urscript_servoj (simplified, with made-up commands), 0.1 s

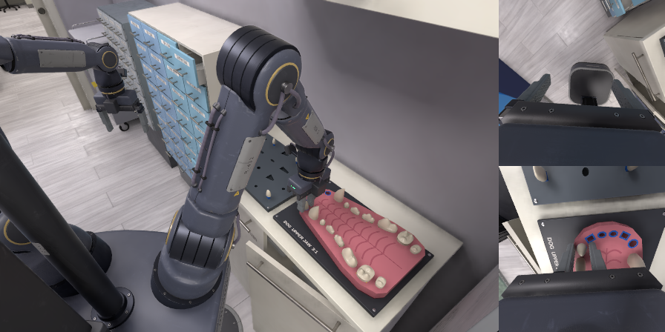R joints 1 10 -42 120 -12 39 -76, 289 -427 826, 0 0 -100, 67 -74 0, 25. L joints -22 24 -5 93 -18 70 25, 456 133 955, 0 0 -100, 0 -100 0, 110. Torso joints 427. Base. Camera -257 -352 1454, 74 11 -66, 11 -99 -4
right: servoj([0.0193, 0.1792, -0.7390, 2.0887, -0.2109, 0.6892, -1.3250])
right: rq_move(196)
left: servoj([-0.3844, 0.4245, -0.0827, 1.6235, -0.3186, 1.2207, 0.4354])
left: rq_move(0)
set_torso([0.427])
set_base([0.000, 0.000, 0.0000])

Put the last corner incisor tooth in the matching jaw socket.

right: servoj([-0.0176, 0.1296, -0.7418, 2.0696, -0.2528, 0.7570, -1.2813])
set_base([0.000, 0.000, 0.0001])
